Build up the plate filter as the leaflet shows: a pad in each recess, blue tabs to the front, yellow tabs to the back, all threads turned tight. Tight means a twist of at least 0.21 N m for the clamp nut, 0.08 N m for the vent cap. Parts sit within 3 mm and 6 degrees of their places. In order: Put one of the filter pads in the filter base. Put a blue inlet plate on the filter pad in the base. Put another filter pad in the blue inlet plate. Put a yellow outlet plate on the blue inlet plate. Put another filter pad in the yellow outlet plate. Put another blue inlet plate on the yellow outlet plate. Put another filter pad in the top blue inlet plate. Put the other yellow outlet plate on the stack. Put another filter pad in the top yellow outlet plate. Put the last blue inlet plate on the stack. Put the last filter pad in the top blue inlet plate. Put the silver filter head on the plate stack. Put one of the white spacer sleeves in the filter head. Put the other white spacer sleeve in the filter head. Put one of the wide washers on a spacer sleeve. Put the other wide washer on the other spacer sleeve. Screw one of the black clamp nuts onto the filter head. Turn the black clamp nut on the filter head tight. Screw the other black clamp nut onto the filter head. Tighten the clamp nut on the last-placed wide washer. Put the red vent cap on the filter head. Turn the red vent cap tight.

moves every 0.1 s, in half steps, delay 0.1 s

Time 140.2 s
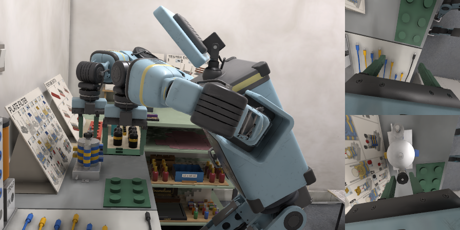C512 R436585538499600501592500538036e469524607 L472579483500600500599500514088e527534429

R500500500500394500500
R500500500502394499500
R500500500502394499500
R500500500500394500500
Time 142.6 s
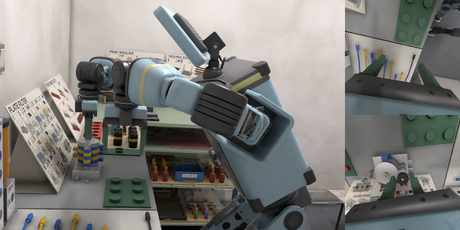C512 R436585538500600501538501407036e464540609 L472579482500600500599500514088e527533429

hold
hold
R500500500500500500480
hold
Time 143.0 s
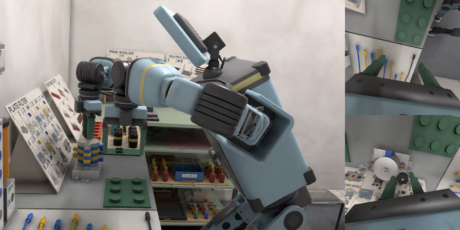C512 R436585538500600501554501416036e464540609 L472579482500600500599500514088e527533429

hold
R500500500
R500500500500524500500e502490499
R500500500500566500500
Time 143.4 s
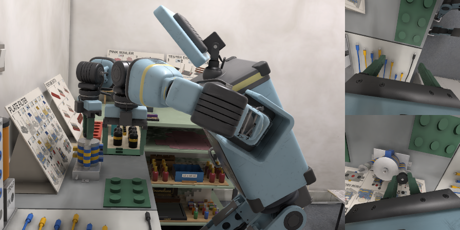C512 R436585538500600501554501416027e464540609 L472579482500600500599500514088e527533429

R500500500501594502500
R500500500500604503500
R500500500500606503500
R500500500501606502500
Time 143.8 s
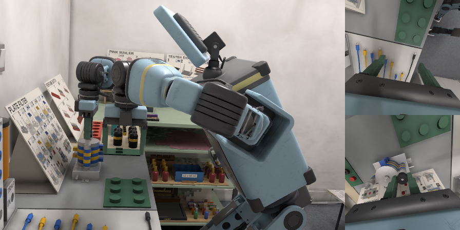C512 R436585538500600501497501400027e464538609 L472579483500600500599500514088e527533429

R500500500501606502500
R500500500501606502500
R500500500501606502500e504484499
R500500500501606502500
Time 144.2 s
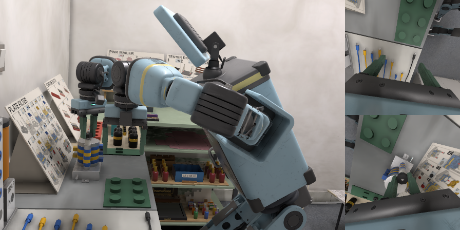C512 R436585538500600501427501431027e464537609 L472579483500600500599500514088e527533429

R500500500501606502500
R500500500501606502500
R500498500501606502500
R500498500501606502500
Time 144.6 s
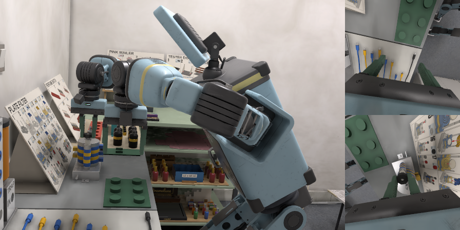C512 R436585538500600501400500503027e465535609 L472579483500600500599500514088e527533429

R500498500501606502500
R500498500501606502500e505482494
R500498500501606502500
R500498500503606500500
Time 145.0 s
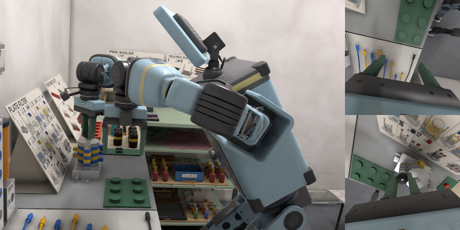C512 R436585538500600500431499573027e466532609 L472579483500600500599500514088e527533429

R500498500503606500500
R500498500501606502500
R500498500501608502500
R500498500503608500500e511478492
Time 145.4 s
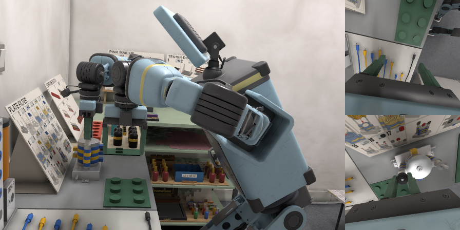C512 R436585538500600500502500600027e467530609 L472579483500600500599500514088e527533429

R500498500503606500500
R500498500501606502500
R500498500501604502500
R500498500503604500500
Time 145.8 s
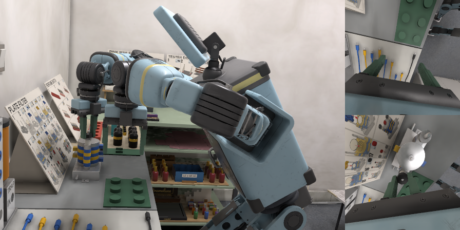C512 R436585538499600501573500569027e468526608 L472579482500600500599500514088e527534429

R500498500503608500500
R500498500500608500500
R500498500500582500500
R500498500500540500500
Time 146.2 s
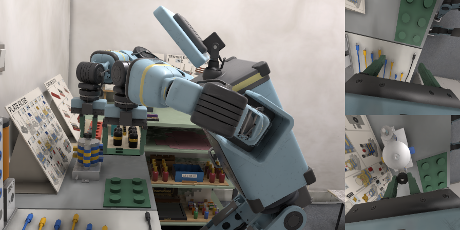C512 R436585538499600501600501507027e470523606 L472579483500600500599500514088e527534429

hold
hold
R500498500500500500510
R500498500500500500509
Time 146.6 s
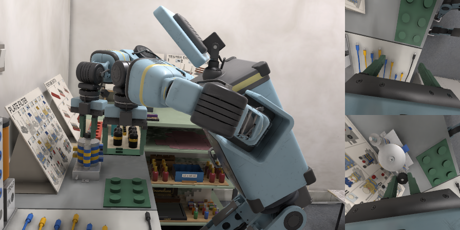C512 R436585538499600501598501479027e470522606 L472579482500600500599500514088e527534429

hold
hold
R500500500500492500500
R500500500500456500500
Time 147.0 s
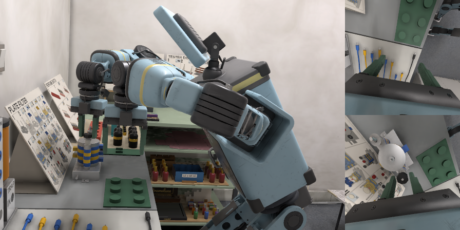C512 R436585538499600501598501479036e471522606 L472579482500600500599500514088e527534429

R500502500502416499500
R501502502502398499500
R500500500500396500500
R500500500500394500500e494512505
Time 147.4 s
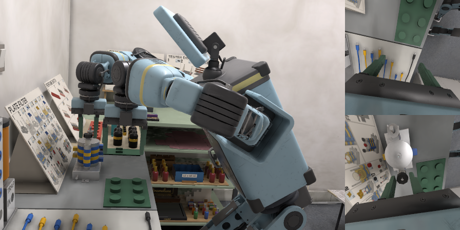C512 R436585538500600501596500529036e469525607 L472579482500600500599500514088e527534429

R500500500500394500500
R500500500500394500500
R500502500500392500500
R500500500500394500500
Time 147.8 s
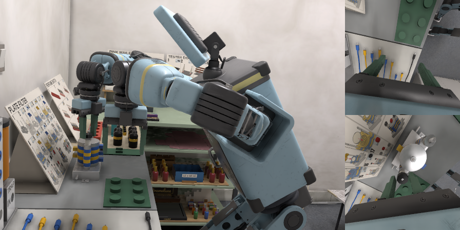C512 R436585538499600501547499589036e468528608 L472579482500600500599500514088e527533429

R500500500502394499500
R500500500502394499500
R500500500500394500500
R498500501500396500500e497508502
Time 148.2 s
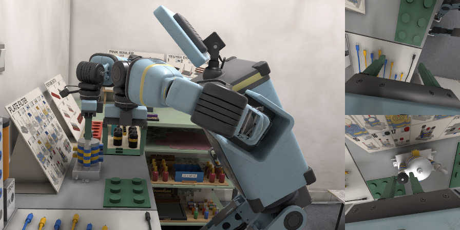C512 R436585538499600502470498595036e466531608 L472579482500600500599500514088e527533429

R500500500499394498500
R500500500500394500500
R500500500500394500500
R500500500502394499500
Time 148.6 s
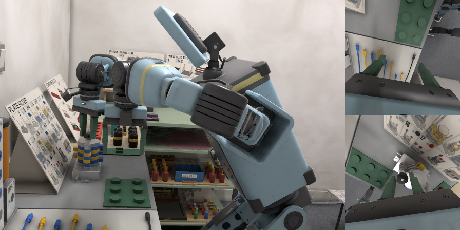C512 R436585538499600501416499555036e465533609 L472579482500600500599500514088e527534429

R500500500502392499500
R500500500500394500500
R500500500500402500500e498504501
R500500500500438500500
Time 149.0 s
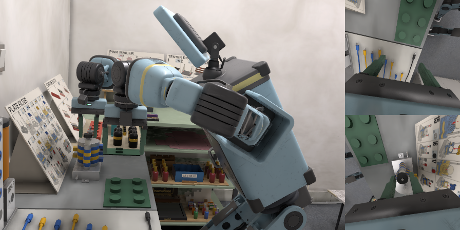C512 R436585538499600501405499470036e465536609 L472579482500600500599500514088e527533429

hold
hold
R500500500500500500480
hold
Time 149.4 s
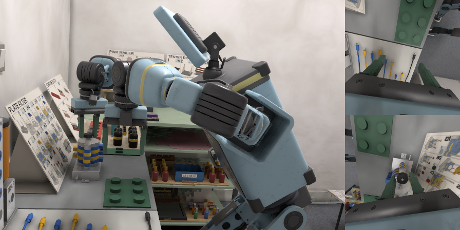C512 R436585538499600501416500445036e465536609 L472579482500600500599500514088e527533429

hold
hold
R500500500500508500500
R500500500500542500500
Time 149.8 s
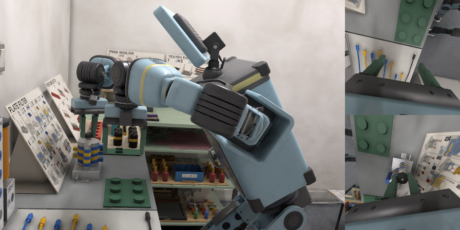C512 R436585538499600501417500445027e465536609 L472579482500600500599500514088e527533429

R500500500500580500500
R500500500500598500500
R500500500500600500500
R500500500500600500500e506484501
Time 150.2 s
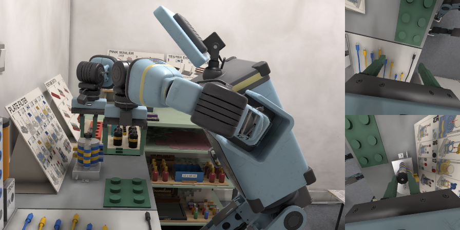C512 R436585538499600501400499490027e465535609 L472579482500600500599500514088e527533429

R500500500500602500500
R500500500500602500500
R500500500498602501500
R500500500500602503500
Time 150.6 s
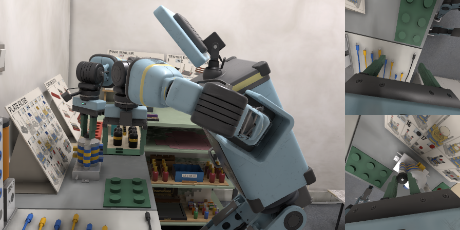C512 R436585538500600501420499560027e466533609 L472579482500600500599500514088e527533429

R500500500501602502500
R500500500501602502500
R500500500501600502500
R500500500501600502500e509480499
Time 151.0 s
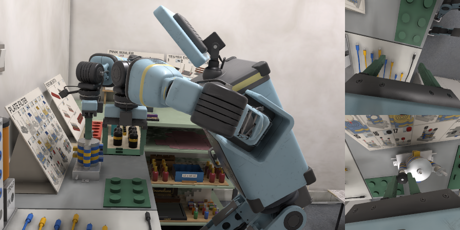C512 R436585538500600501474499597027e466531608 L472579483500600500599500514088e527533429

R500500500501602502500
R500500500501602502500
R500500500501600502500
R500500500501594502500
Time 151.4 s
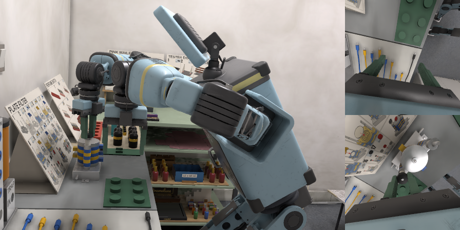C512 R436585538500600501554499584027e468527608 L472579482500600500599500514088e527533429

R500500500501580502500
R500500500501550502500
R500500500501520502500
hold
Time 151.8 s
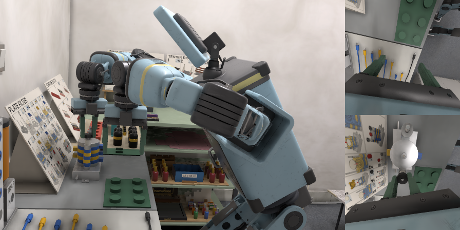C512 R436585538500600501590500544027e469525607 L472579482500600500599500514088e527533429

hold
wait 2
R500500500500502500510
R500500500500502500509
hold
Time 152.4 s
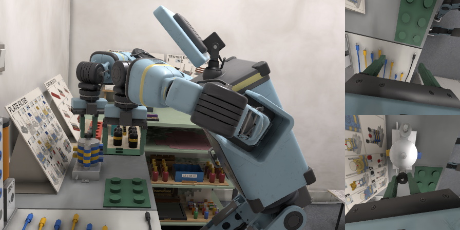C512 R436585538499600501591500542027e469525607 L472579482500600500599500514088e527533429

hold
R500500500500476500500
R500500500500432500500
R500500500500402500500
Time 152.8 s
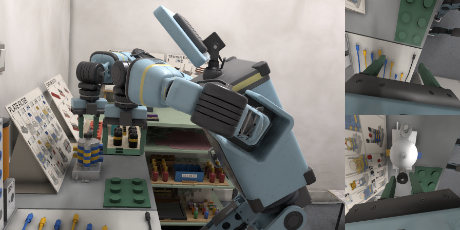C512 R436585538499600501588500547036e469525607 L472579482500600500599500514088e527533429

R500500500500390500500
R500500500502390499500
R500500500500388500500
R500500500500390500500e497508502
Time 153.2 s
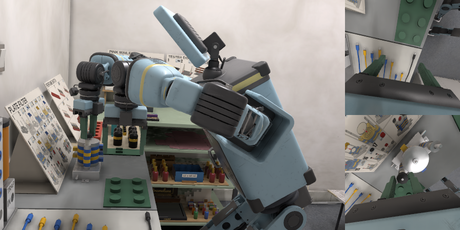C512 R436585538499600501540499592036e467529608 L472579483500600500599500514088e527533429

R498500501500390500500
R501500502500414500500
R505500504500456500500
R517502513500480500500
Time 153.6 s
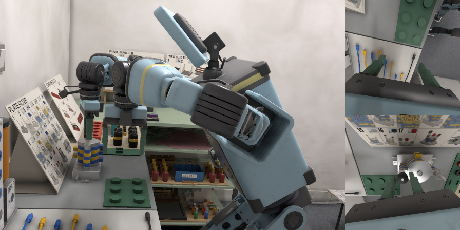C512 R436585538499600501462499593036e466531609 L472579482500600500599500514088e527534429

R537506528500478500500
R551512547500470500500
R553516563499466498500
R544522574499464498500
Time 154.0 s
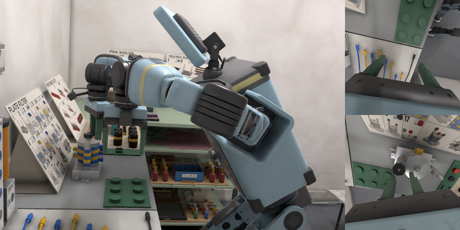C512 R443587544499600501441498580036e465530618 L472579482500600500599500514088e527534429

R534528584502464499500
R523530590502464499500
R510530589500464497500e509514587
R498532590500466497500
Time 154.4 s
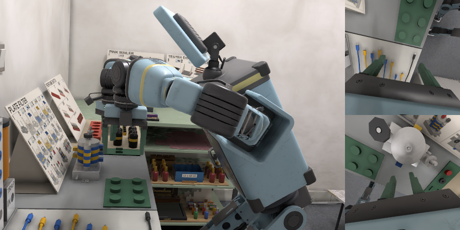C512 R450592561499600501421498562036e465532637 L472579482500600500599500514088e527534429

R491532590500466500500
R484534591500464500500
R477534588500464500500
R471534587502464499500
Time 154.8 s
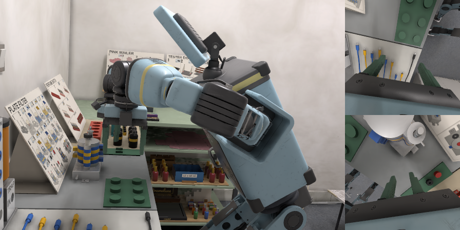C512 R448599581499600501408499539036e468537655 L472579483500600500599500514088e527533429

R470532585502466499500e527520562
R468530582500466500500e528518556
R467528581500464500500e528516549
R469526569500464500500
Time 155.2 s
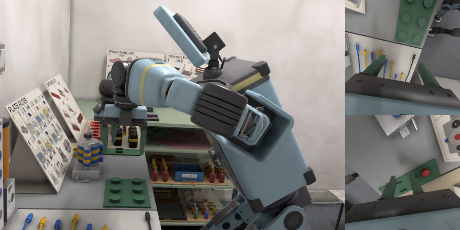C512 R442606599500600501401500514036e474543669 L472579482500600500599500514088e527533429

R476522549500464500500
R485512528501472502500
R495508511
R498502501500496500500
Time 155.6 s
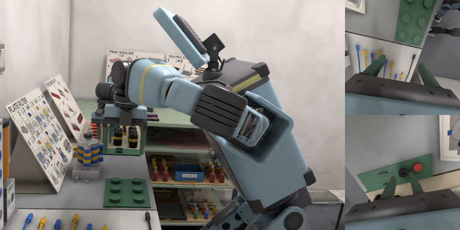C512 R437611610500600501401500489036e478546675 L472579483500600500599500514088e527534429

R500500500
hold
hold
R499530498
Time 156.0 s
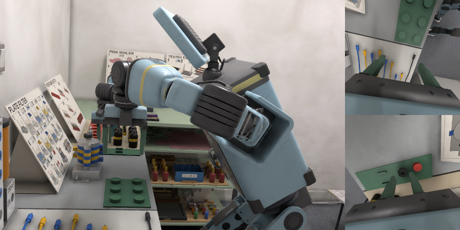C512 R437611611500600501401500487036e478546675 L472579482500600500599500514088e527534429

R500556497
R502550499
R500524500
hold
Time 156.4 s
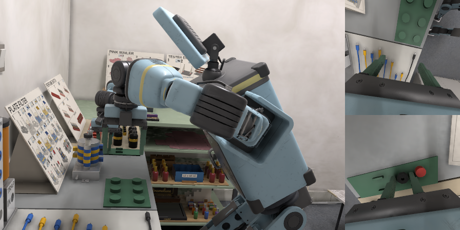C512 R437620610500600501401500487036e477550675 L472579483500600500599500514088e527534429

hold
R500500500500500500480
hold
hold
hold
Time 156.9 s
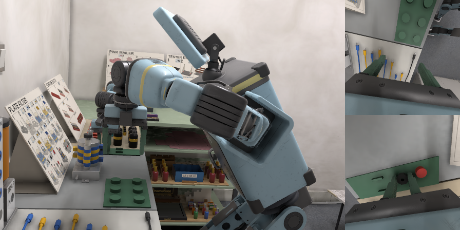C512 R437620610500600501401500487028e477550675 L472579482500600500599500514088e527534429

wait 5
R500502500
hold
hold
R499488498
R498474494500498500500
R496460478500484500500
R496454461500470500500
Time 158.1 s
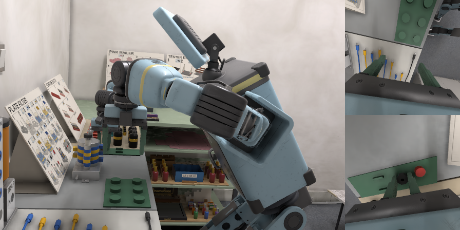C512 R436618610500600501401500487027e477549675 L472579483500600500599500514088e527534429

R494448447500464500500
R494444440500464500500e477468455
R494442440500464500500
R494442440500464500500
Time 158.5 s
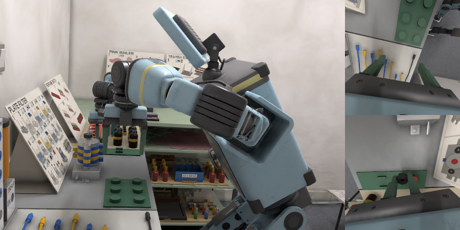C512 R436608601500600501406500466027e472544667 L472579482500600500599500514088e527534429

R494442440500464500500
R493440439500464500500
R493442439500464500500
R494444440500464500500
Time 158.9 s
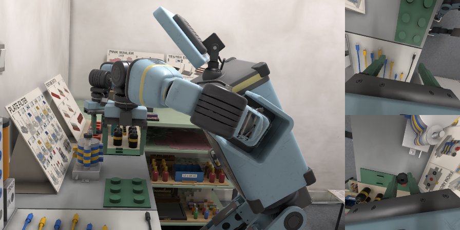C512 R434594587500600501420500440027e468539656 L472579483500600500599500514088e527534429

R492448441500464500500
R492452441500464500500
R493458439500462500500e493480439
R494466443500464500500e496482444
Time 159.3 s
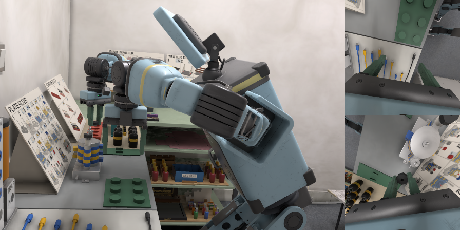C512 R433582574500600501439501420027e465534643 L472579483500600500599500514088e527534429

R496474456498464501500e497486455
R497482472498466501500
R498490487500478500500
hold
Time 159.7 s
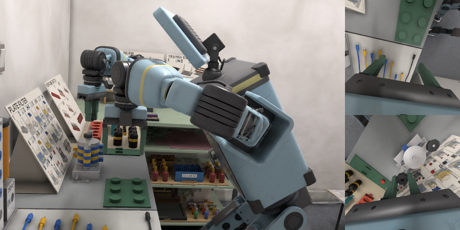C512 R432576564500600501463501407027e465531633 L472579482500600500599500514088e527534429

hold
hold
R500518500
R500534500
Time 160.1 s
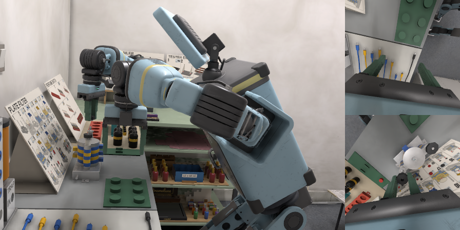C512 R432576564500600501466501406027e465531633 L472579482500600500599500514088e527534429

R500536500
R500524500
R500520500
R500522500
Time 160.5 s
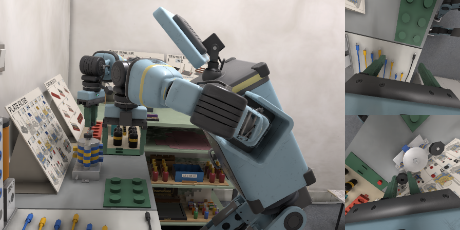C512 R432582564500600501466501406027e464534633 L472579483500600500599500514088e527534429

R500514500
hold
hold
R500504500500546500500
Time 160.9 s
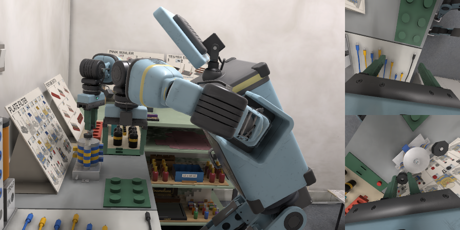C512 R432585564500600501466501406027e464536633 L473579483500600500599500514088e527534429

R500504500500592500500
R500504500500610503500e503488500
R499504498500612503500
R499504498500612500500e505482496
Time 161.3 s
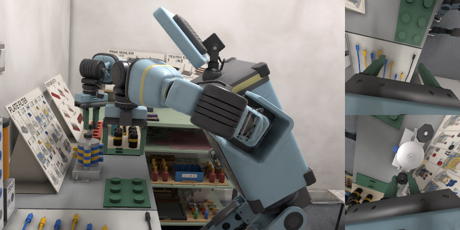C512 R432585564500600501423501436027e464534634 L472579483500600500599500514088e527534429

R499504498500612500500
R499504498501612502500
R499504498501612502500
R499504498501612502500
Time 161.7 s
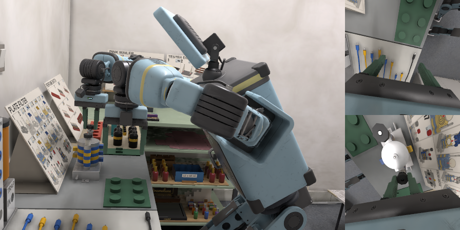C512 R432585564500600501400500502027e465531633 L473579483500600500599500514088e527534429

R499504498501610502500e508480497
R499504498501612502500
R499504498501612502500
R499504498501614502500
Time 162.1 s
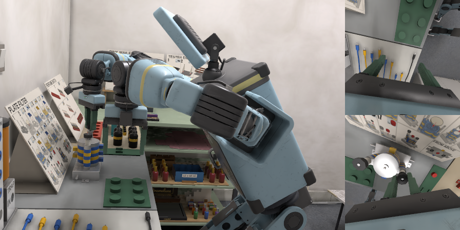C512 R432585564500600501440499580027e466527633 L473579483500600500599500514088e527534429

R499504498501614502500e509476491
R500504500501612502500
R500504500503612500500
R500504500503610500500
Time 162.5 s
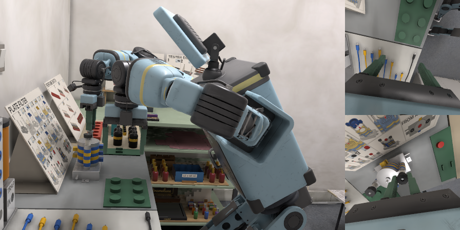C512 R432585564500600500519500598027e468523632 L472579483500600500599500514088e527534429

R500504500503610500500e512476486
R500504500502612499500
R500504500502614499500
R500504500502612499500
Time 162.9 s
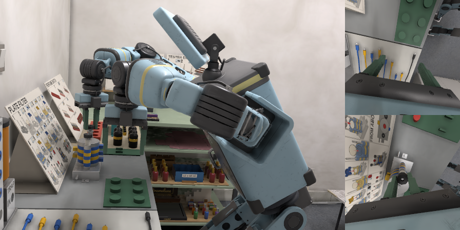C512 R432585564499600500579500562027e470519630 L473579483500600500599500514088e527534429

R500504500502602499500
R500504500502566499500
hold
hold
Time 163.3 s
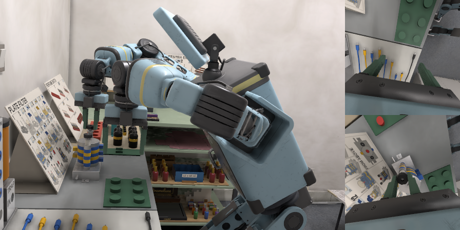C512 R432585564499600501599501488027e472515628 L473579482500600500599500514088e527534429

hold
R500504500502500499510
R500504500502500499509
hold
